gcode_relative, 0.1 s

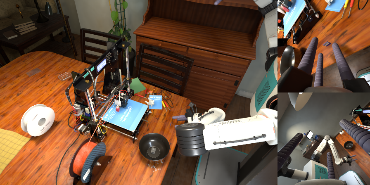R 492 -142 749, 19 98 -7, 98 -19 2, 116. L 489 117 67, 81 0 -59, -29 -86 -41, 48. Camera 406 848 1003, 30 -65 -70, -91 -42 0

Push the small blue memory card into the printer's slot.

T2 G91 G1 X1.4 Y-0.1 Z-1.4 A0.0 B0.0 C-0.2 S48.2
